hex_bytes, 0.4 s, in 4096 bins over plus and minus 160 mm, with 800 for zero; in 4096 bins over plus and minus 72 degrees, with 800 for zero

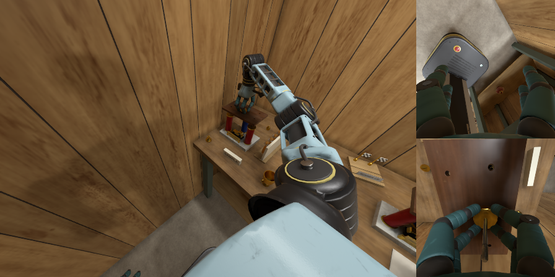R 185 406 621, 0 100 -1, -73 -1 -68, 14, tips 19 -15 130, 19 15 130, -19 15 130, -19 -15 130. L -254 665 -57, 21 92 33, 4 -34 94, 112, tips 19 66 131, 19 -66 131, -19 -66 131, -19 66 131. Base. Head -42 45. Camera 1374, 0 71 71, 100 0 0

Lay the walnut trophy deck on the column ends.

80380481D8037FE806FFF80080080080D80080080080080080D800800800800800800800800000800800800800800800800800800800800800800800800800800
